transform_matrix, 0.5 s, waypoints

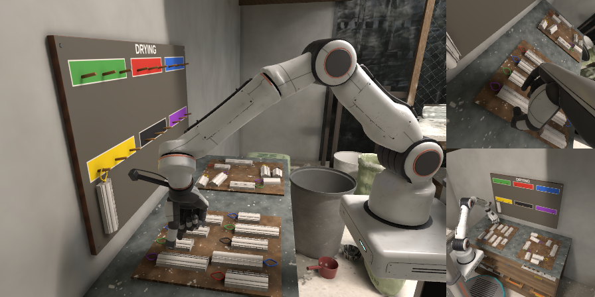R 695 86 866, 8 29 -95, -4 -95 -30, 33, tips 22 29 160, 22 104 162, 9 62 105, -14 57 94, -30 56 84. Base. Camera 490 741 1382, 9 -94 -32, -100 -9 -1
matrix: 0.996 -0.042 0.081 0.695 -0.064 -0.955 0.291 0.086 0.065 -0.295 -0.953 0.866; gripper: 0.033; thumb: 0.022 0.029 0.160; index: 0.022 0.104 0.162; middle: 0.009 0.062 0.105; ring: -0.014 0.057 0.094; little: -0.030 0.056 0.084
base: 0.000 0.000 0.000

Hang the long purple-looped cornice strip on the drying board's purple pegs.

matrix: 0.995 -0.099 -0.006 0.683 -0.099 -0.995 0.004 0.088 -0.007 -0.004 -1.000 0.836
